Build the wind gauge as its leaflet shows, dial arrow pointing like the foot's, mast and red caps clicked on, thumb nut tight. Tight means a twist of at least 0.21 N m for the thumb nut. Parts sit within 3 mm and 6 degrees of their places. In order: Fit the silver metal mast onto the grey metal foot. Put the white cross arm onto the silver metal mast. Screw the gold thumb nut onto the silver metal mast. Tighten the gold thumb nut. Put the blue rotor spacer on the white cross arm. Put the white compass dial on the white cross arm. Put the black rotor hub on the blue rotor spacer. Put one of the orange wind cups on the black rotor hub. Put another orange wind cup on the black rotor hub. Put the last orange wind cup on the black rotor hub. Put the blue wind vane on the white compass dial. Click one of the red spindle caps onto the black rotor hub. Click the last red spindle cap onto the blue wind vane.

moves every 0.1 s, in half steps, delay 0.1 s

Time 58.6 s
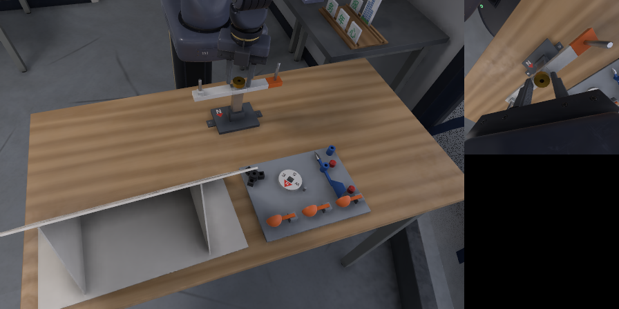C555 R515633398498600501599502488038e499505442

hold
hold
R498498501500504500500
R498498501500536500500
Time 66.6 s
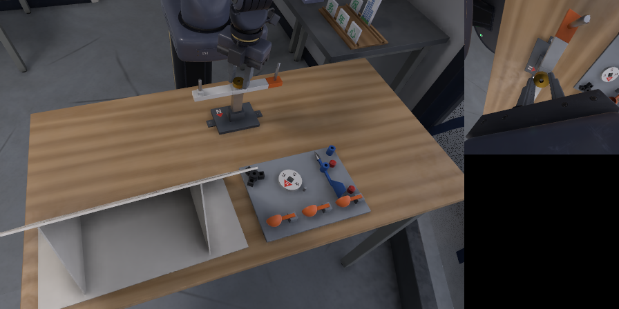C555 R515633398498600501583503445029e500505442

R498500501498606501500
R498500501498606501500
R500500500498606501500
R500500500498604501500
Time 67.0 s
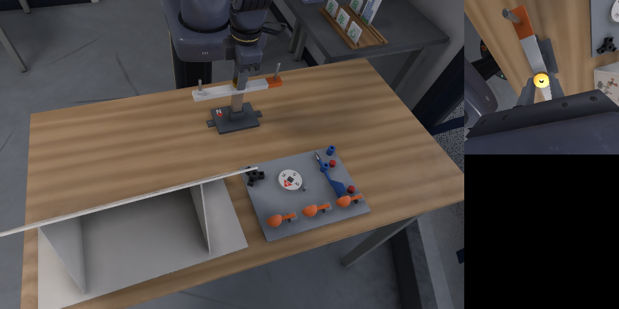C555 R515633398498600502519502402029e499505442

R500500500498606501500
R500500500498608501500
R500500500498604501500
R500500500496606500500
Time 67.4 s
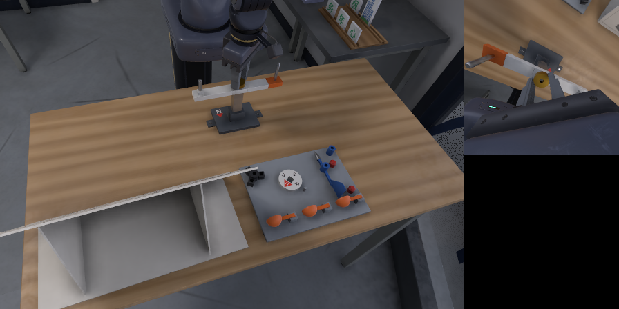C555 R515633398498600502443501417029e499505441

R499500498496604500500
R499500498498606501500
R499500498498606501500
R499500498498604501500
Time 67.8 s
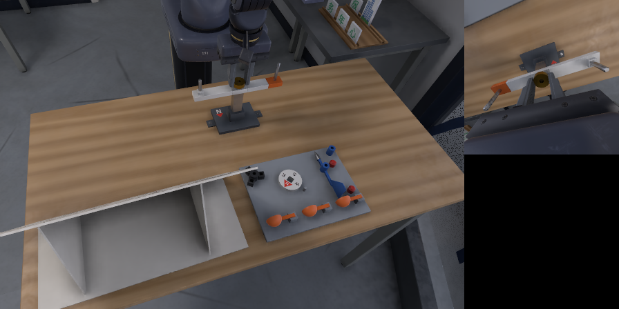C555 R515633398499600502402499482029e499505442

R499500498498604501500
R497500499497606502500
R497500499497604502500
R497500499497604499500
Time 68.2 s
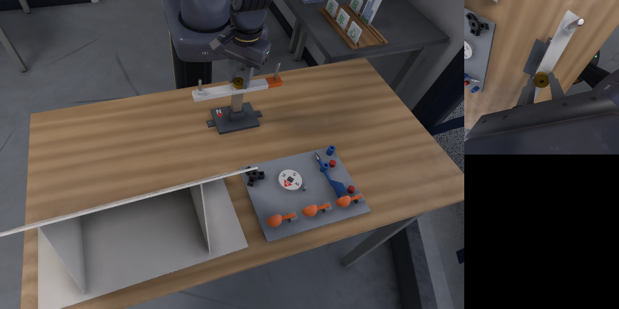C555 R515633398498600501417498556029e499505442

R497500499497606499500
R497500499497606502500
R497500499497606502500
R497500499498604501500
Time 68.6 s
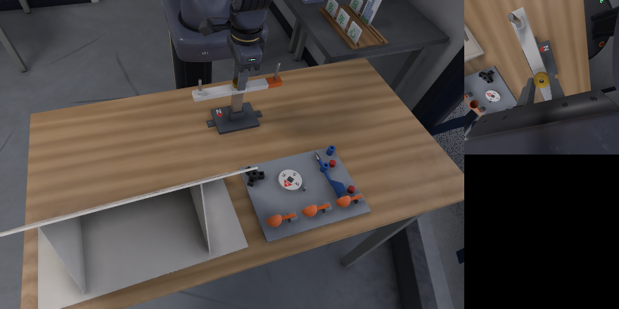C555 R515633398498600501481499598029e499505442

R497500499498604501500
R497500499498606501500
R497500499497606502500
R498500501497590502500
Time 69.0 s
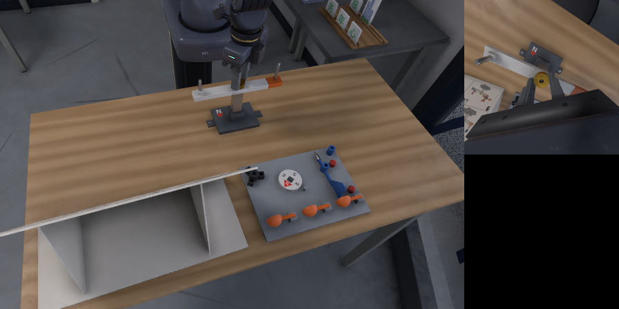C555 R515633398498600501556500583029e500505441

R498500501498550501500
hold
hold
R497500499500498500509
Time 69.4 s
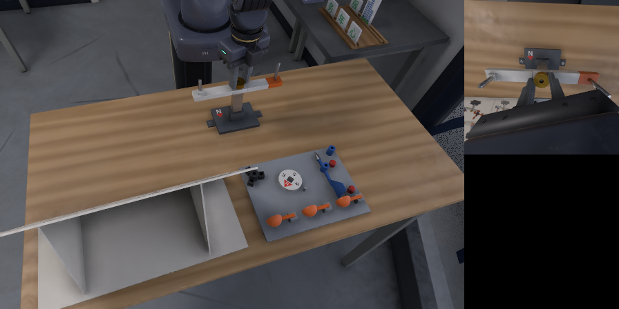C555 R515633398498600501579501561029e500505442

hold
hold
hold
R500500500500498500500
R500500500500466500500
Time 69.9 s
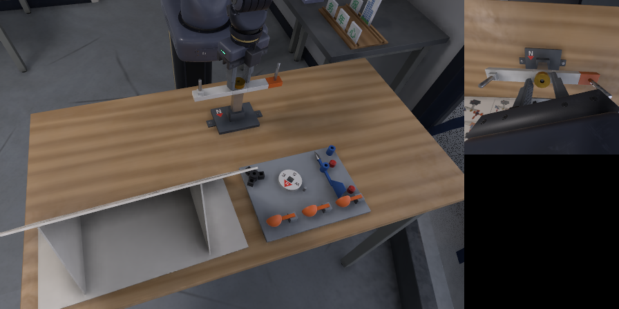C555 R515633398498600501579501562038e500505441

R498498501500424500500
R499498503502400499500
R501500502502396499500
R500500500502394499500
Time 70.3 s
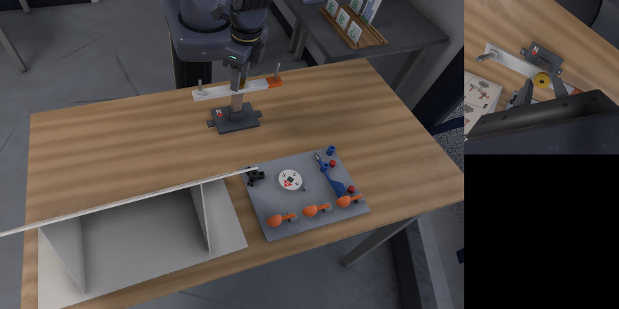C555 R515633398498600501534500594038e500505442

R498500501503394501500
R498498501503396501500
R498498501503396498500
R498500501503396498500
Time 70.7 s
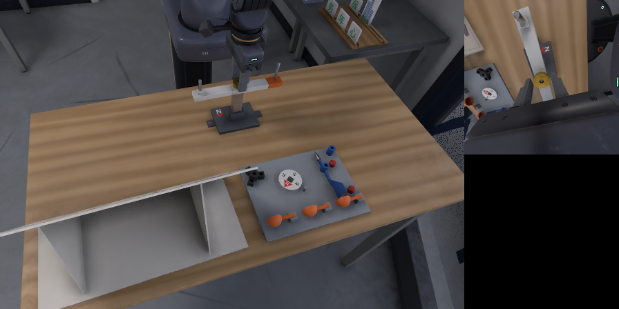C555 R515633398498600501457498590038e500505442

R499500498502394499500
R500500500502394499500
R498500501502394499500
R498500501502394499500
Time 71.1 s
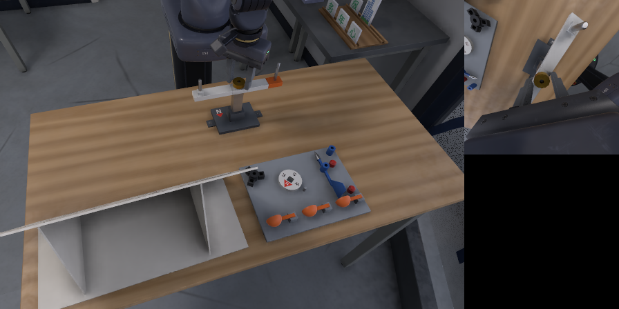C555 R515633398499600501406498534038e500505441

R498498501503396501500
R500498500503394501500
R500500500502394499500
R498500501502394499500
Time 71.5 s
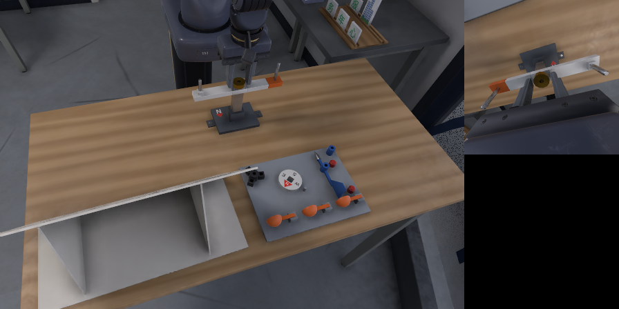C555 R515633398498600501410499457038e500505441

R498500501502396499500
R500500500502396499500
R500500500502394499500
R498498501503394501500
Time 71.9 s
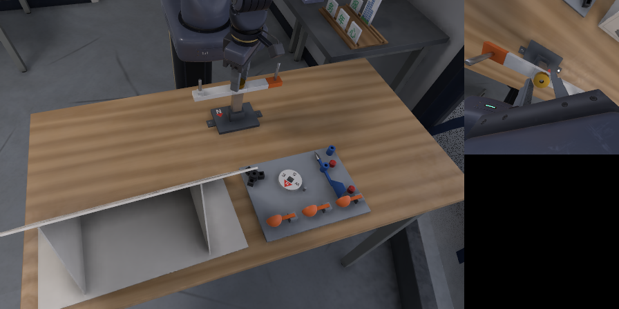C555 R515633398498600501466501406038e500505441

R498498501503396501500
R499500498502396499500
R498500501502394499500
R498500501502394499500
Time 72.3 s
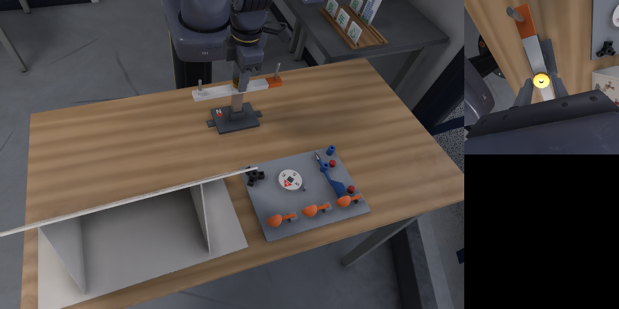C555 R515633398498600501543502410038e500505441

R500498500502396499500
R500500500502396499500
R498500501502398499500
R498500501502432499500
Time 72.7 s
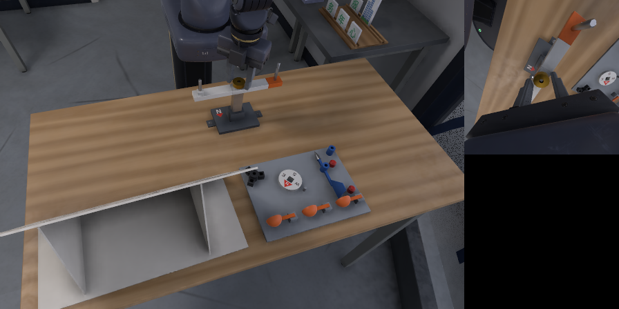C555 R515633398498600501594502467038e500505441

R498498501500474500500
R500498500500494500500
R500500500500500500485
hold
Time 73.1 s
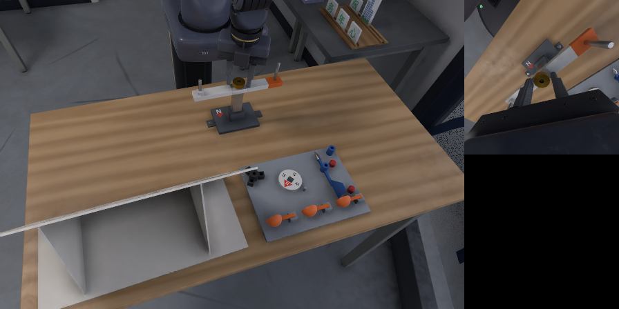C555 R515633398498600501599502488038e500505442

hold
hold
R498498501500502500500
R498498501500534500494
R498498501498576501500
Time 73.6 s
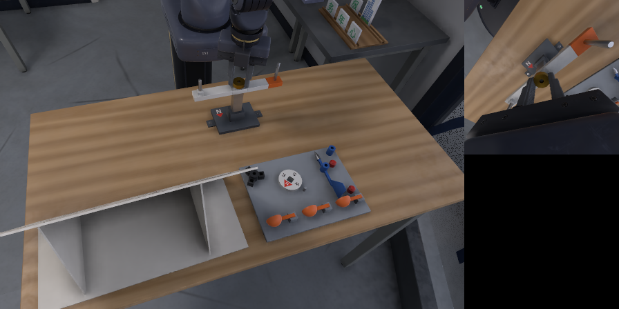C555 R515633398498600501599502487029e500505441

R498498501498600501500
R498498501498604501500
R498498501498606501500
R498500501497604502500
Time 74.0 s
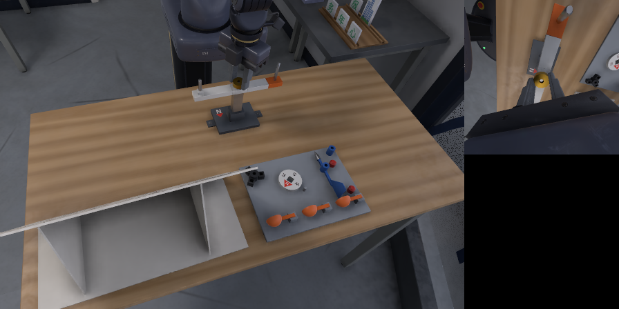C555 R515633398498600502570503429029e500505441

R498500501497606502500
R498500501498606501500
R500500500498604501500
R500500500497606502500
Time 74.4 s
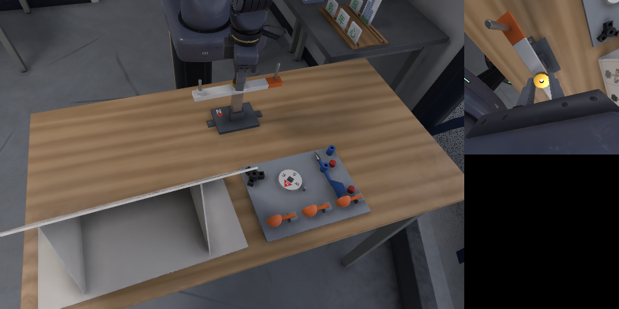C555 R515633398498600502500502400029e500505441

R498500501496606500500
R497500499496604500500
R499500498497604502500
R499500498497604502500
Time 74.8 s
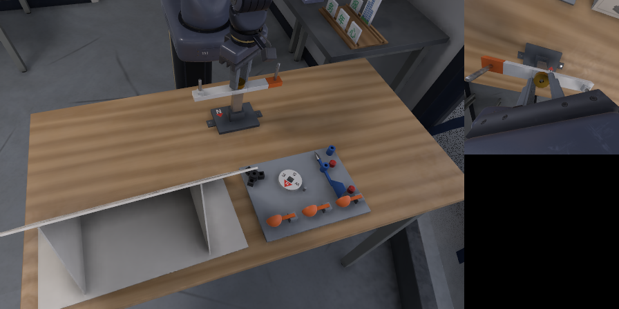C555 R515634398498600502429500429029e500505441

R497500499497606502500
R497498499497604502500
R497498499497606502500
R497500499497604502500
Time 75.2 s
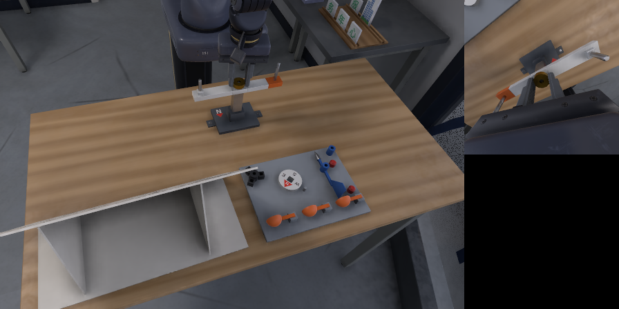C555 R515634398499600502400499500029e500505441

R497500499497604502500
R497500499497604502500
R497498499498584501500
R497498499498564501500
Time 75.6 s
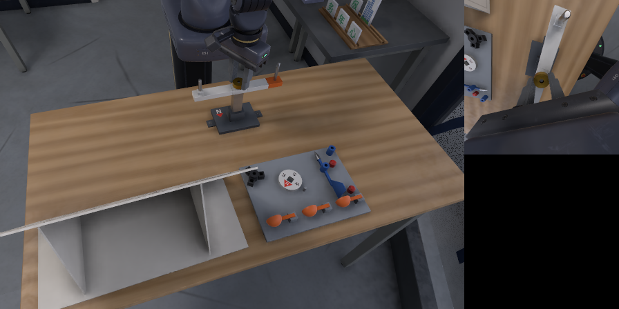C555 R515634398498600501429498570029e500505441

R497498499498550501500
R497498499498546501500
R497498499498546501500
R497498499498546501500
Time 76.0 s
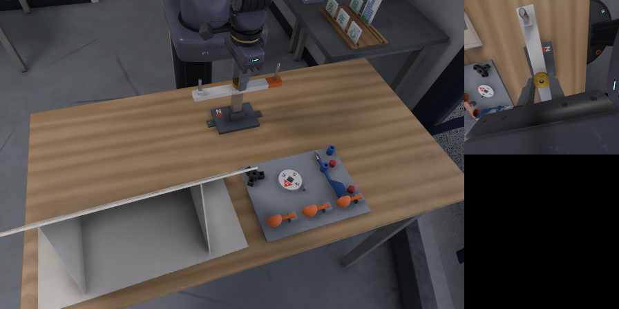C555 R515634398499600502464498593029e500505441

R497498499498536501500
R497498499498524501500
R497498499498516501500
R497498499498516501500
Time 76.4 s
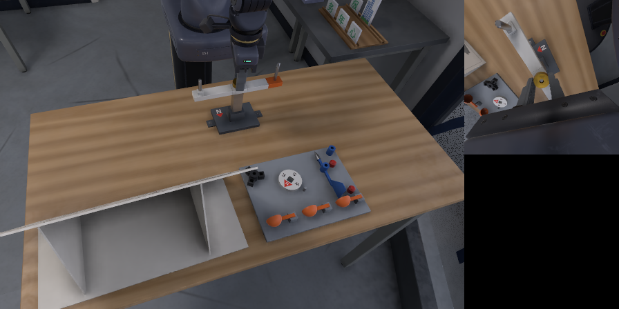C555 R515634398499600502490498599029e500505441

R497498499498516501500
R498500501500496500500
R498500501500490500500
hold
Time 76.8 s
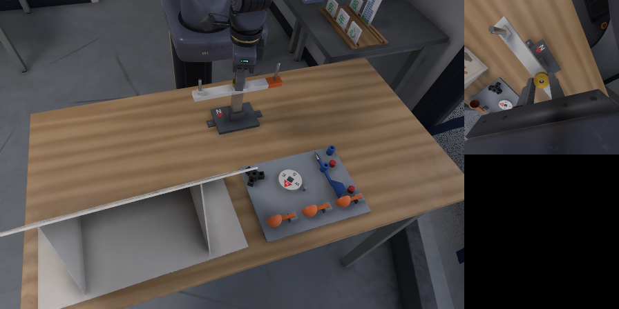C555 R515634398499600501497498600029e500505441

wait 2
R498500501500498500490
hold
R498500501500500500500
R498500501500508500500
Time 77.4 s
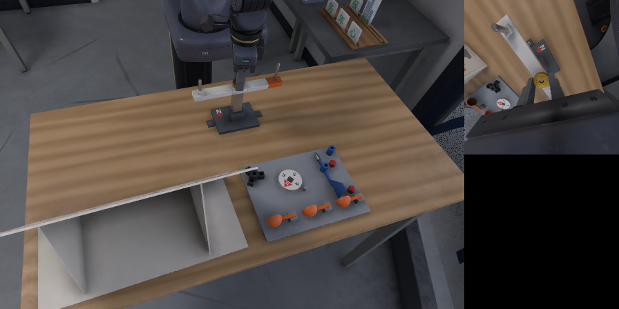C555 R515634398499600501494499600029e500505441

R498500501500514500500
R498500501500518500500
R498500501500518500500
R498500501500512500500
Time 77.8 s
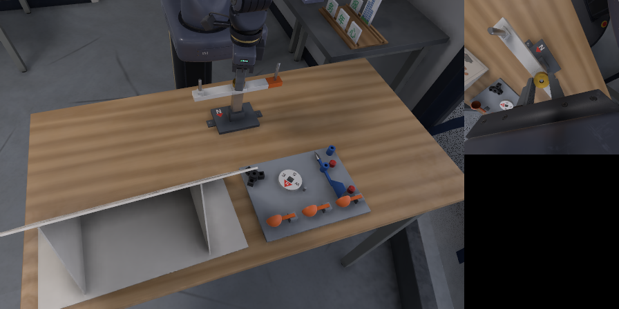C555 R515634398499600501502499600029e500505441

hold
hold
R498500501500508500500
R498500501500514500500
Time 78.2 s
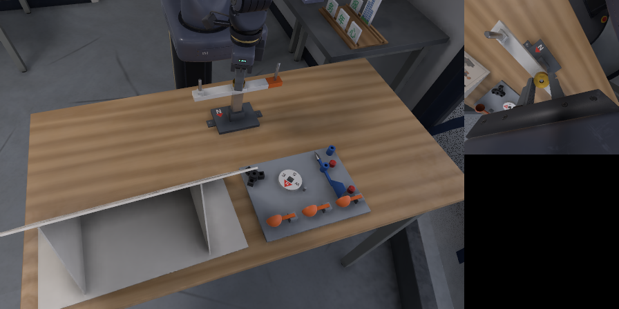C555 R515634398499600502507499600029e500505441

R498500501500512500500
hold
hold
R498500501500502500511
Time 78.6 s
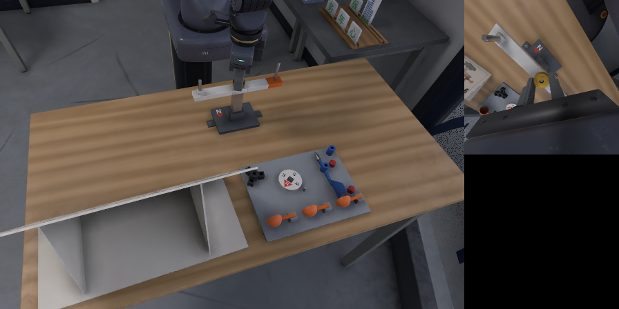C555 R515634398499600502513499599029e500505441

hold
hold
hold
hold
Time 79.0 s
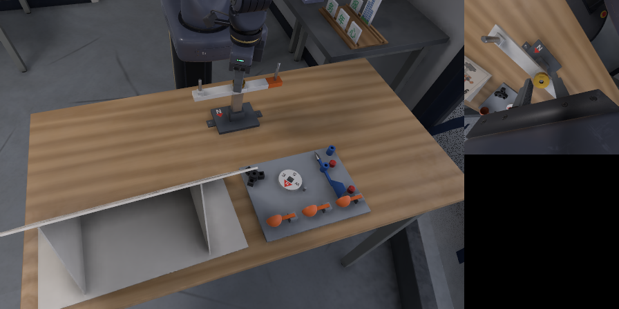C555 R515634398499600502513499599040e500505441

hold
R500482500500500500509
R502464499500498500500
R510450497497490499500
R518448492497480499500
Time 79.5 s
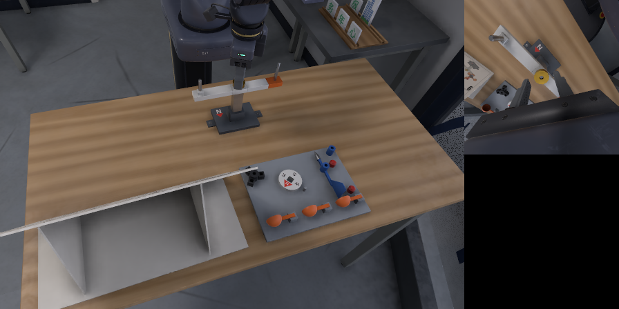C555 R515629398499600501512499599049e499504444

R528464488496470498500
R535484484496464498500
R538496482496462498500
R538500482495462499500
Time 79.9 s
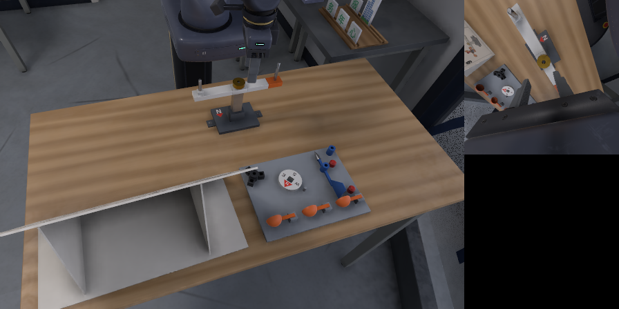C555 R522622395500600498489502599049e498503449

R538500485494462497500
R539500484494462497495
R538500482493462500500
R537502483493464500500
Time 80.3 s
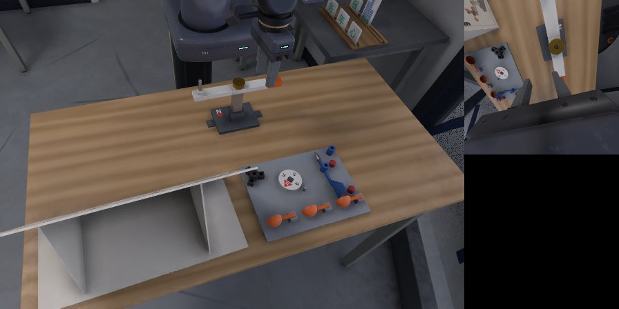C555 R530623391503600494461506592044e501504447

R537504483493462500500
R538508485493462500497
R537510483494462501500
R537512483492464502495
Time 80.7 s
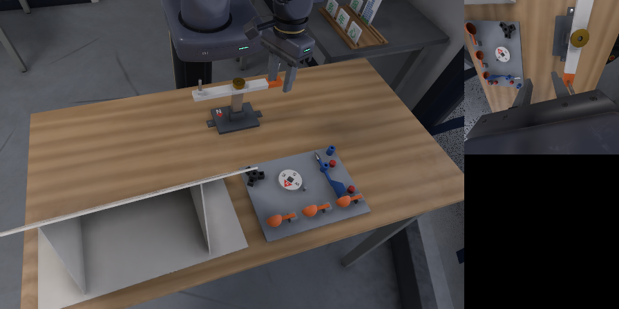C555 R539624388505599490437511577041e505505444

R538516485491462501500
R539516484491462501500
R537518483492462502500
R537520483492462502500
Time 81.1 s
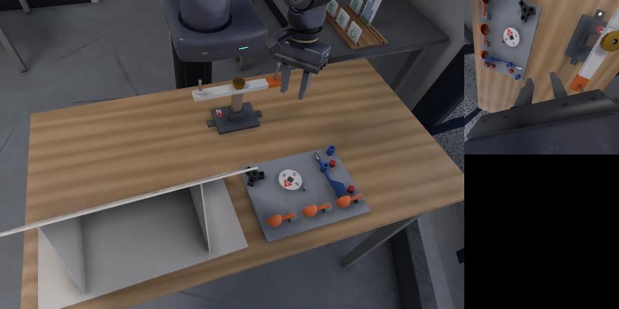C555 R547627384506599485418514555036e510507440

R537522483492464502500
R538524485492464502500
R539526484490462503500
R537526483491462505500
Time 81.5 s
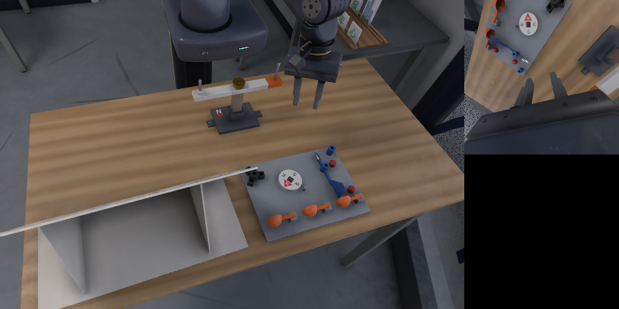C555 R556633381509598482406514530036e516511435

R537526483491462505500
R538528485490464503500
R538530485489464504500
R538532485490464506500
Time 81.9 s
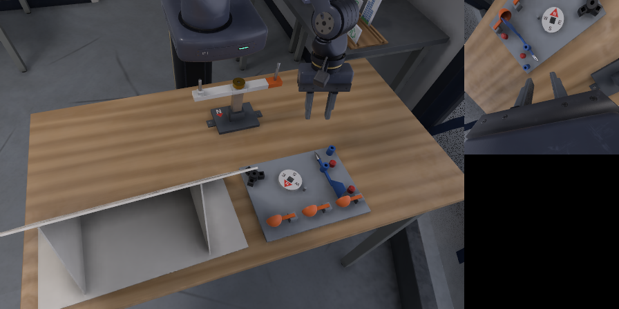C555 R564639377511597478401511501036e522516430

R535530484490464506500
R535532484490464506500
R537532483490464506500
R535530484490466506500
